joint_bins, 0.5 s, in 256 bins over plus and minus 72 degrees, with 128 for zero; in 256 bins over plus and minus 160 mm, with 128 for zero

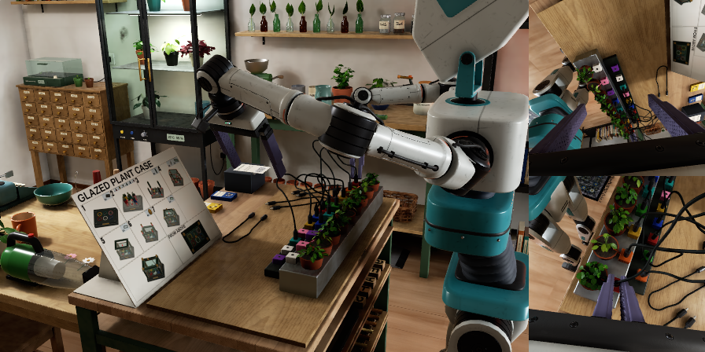R joints 93 71 -94 102 117 -80 -74, 414 -271 116, -10 46 -88, 98 21 0, 12. L joints 127 51 -115 67 -42 102 98, 483 304 318, -10 -47 -88, 98 -20 0, 120. Torso joints 403. Base. Camera -56 1386 721, 41 -85 -33, -90 -43 -3

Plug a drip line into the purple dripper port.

128 128 128 128 128 128 128 53 128 128 128 128 128 128 128 238 128 128 128 128
